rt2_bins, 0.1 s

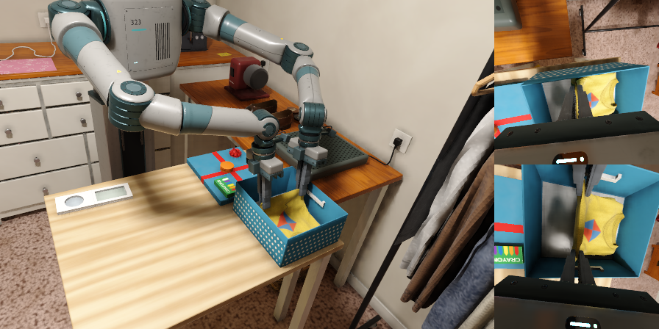R 722 3 95, 18 4 -98, 95 -27 16, 7. L 756 145 96, 15 -8 -99, 97 -19 16, 7. Base. Camera 1178 -658 765, -53 64 -56, 71 69 12

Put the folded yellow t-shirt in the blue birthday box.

0 126 129 125 129 130 128 242 126 128 124 129 129 128 247 128 128 128
